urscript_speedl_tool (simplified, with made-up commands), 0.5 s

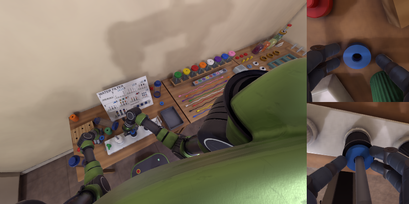R -160 878 251, 4 100 2, 73 -4 68, 31, tips 0 -24 145, 12 24 146, -12 25 146. L -434 992 232, 0 100 0, 4 0 100, 50, tips 0 34 146, 12 -33 146, -12 -33 146. Base. Camera 1010, 0 86 50, 100 0 0

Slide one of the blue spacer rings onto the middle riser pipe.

right: speedl(in_tool([0.000, 0.000, 0.001, 0.00, 0.00, 0.00]), a=5)
right: rq_move(223)
right: set_thumb([0.000, -0.006, 0.002])
right: set_index([0.000, 0.004, 0.002])
right: set_middle([0.000, 0.005, 0.002])
left: speedl(in_tool([-0.001, 0.001, 0.001, 0.00, 0.00, 0.00]), a=5)
left: rq_move(162)
left: set_thumb([0.000, -0.008, -0.001])
left: set_index([0.000, 0.008, -0.001])
left: set_middle([0.000, 0.008, 0.000])
set_base([0.000, 0.000, 0.000])
